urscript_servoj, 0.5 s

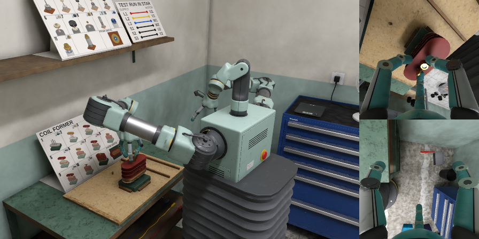R joints 100 72 -86 133 -141 114 -51, 431 -356 205, 39 -14 -91, -28 -96 2, 142, tips 0 -82 147, 71 41 147, -71 41 147. L joints 116 35 -119 111 -98 84 -60, 463 168 157, 0 0 -100, -24 -97 0, 35, tips 0 24 147, 21 -12 146, -26 -12 147. Torso joints 389. Camera -521 998 878, 59 -71 -39, -76 -65 1
servoj([1.7463, 1.2493, -1.5050, 2.3296, -2.4559, 1.9967, -0.8967]) # right
rq_move(0) # right
set_thumb([0.000, -0.082, 0.147]) # right
set_index([0.071, 0.041, 0.147]) # right
set_middle([-0.071, 0.041, 0.147]) # right
servoj([2.0278, 0.6083, -2.0771, 1.9336, -1.7165, 1.4603, -1.0513]) # left
rq_move(191) # left
set_thumb([0.000, 0.024, 0.147]) # left
set_index([0.021, -0.012, 0.146]) # left
set_middle([-0.026, -0.012, 0.147]) # left
set_torso([0.389])

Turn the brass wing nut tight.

servoj([1.7489, 1.2485, -1.5044, 2.3346, -2.4565, 2.0013, -0.8941]) # right
servoj([2.0250, 0.6050, -2.0723, 1.9329, -1.7171, 1.4634, -1.2326]) # left
rq_move(196) # left
set_thumb([0.000, 0.025, 0.147]) # left
set_index([0.022, -0.013, 0.146]) # left
set_middle([-0.020, -0.012, 0.145]) # left
